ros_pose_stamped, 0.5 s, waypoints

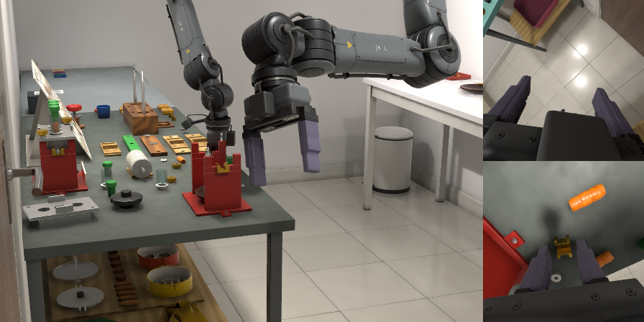R 168 -299 33, 0 0 -100, -62 -78 0, 38. L 527 493 289, 18 44 -88, 29 -88 -37, 94. Base. Camera 1136 1326 593, -52 -81 -27, -84 54 0
right_pose: {position: {x: 0.1681, y: -0.2986, z: 0.0332}, orientation: {x: 0.945, y: -0.328, z: -0.001, w: 0.000}}
right_gripper: {position: 0.0384}
left_pose: {position: {x: 0.5272, y: 0.4930, z: 0.2890}, orientation: {x: -0.962, y: -0.127, z: -0.120, w: 0.211}}
left_gripper: {position: 0.0940}
base: {forward: 0.0000, left: 0.0000, turn_left: 0.000}

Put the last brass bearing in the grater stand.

right_pose: {position: {x: 0.1680, y: -0.2982, z: 0.0150}, orientation: {x: 0.943, y: -0.332, z: -0.001, w: 0.000}}
left_pose: {position: {x: 0.5271, y: 0.4931, z: 0.2890}, orientation: {x: -0.962, y: -0.127, z: -0.120, w: 0.211}}
